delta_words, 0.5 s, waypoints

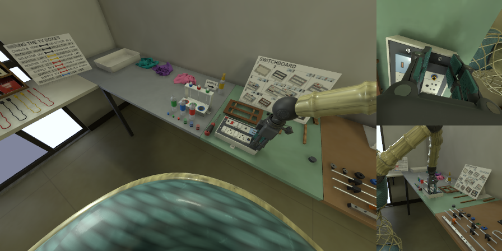R 349 543 337, -3 100 1, -54 0 -84, 43. Base. Camera 602, 0 77 63, 100 0 0

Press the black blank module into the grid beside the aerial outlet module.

R right 0 tipaway 0 open 15 B500500500
